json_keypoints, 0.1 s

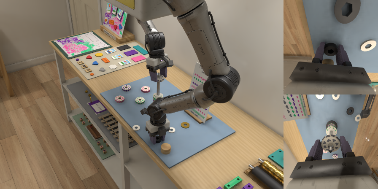R -107 -3 1027, -2 17 -99, 99 14 0, 51. L 16 162 823, 0 0 -100, -99 12 0, 35. Camera 592 902 1737, -45 -68 -58, -83 55 0
{"right": {"points": [-104.3, -22.6, 1145.5, -141.8, -7.5, 1027.1, -71.3, 2.3, 1027.4]}, "left": {"points": [15.7, 162.0, 942.9, -11.8, 165.2, 822.9, 42.9, 158.4, 822.9]}}

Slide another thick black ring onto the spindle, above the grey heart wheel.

{"right": {"points": [-101.8, -43.0, 1125.3, -140.1, -9.1, 1011.5, -72.6, 0.2, 1012.0]}, "left": {"points": [15.7, 162.3, 943.0, -10.5, 165.4, 823.1, 41.5, 159.0, 823.0]}}
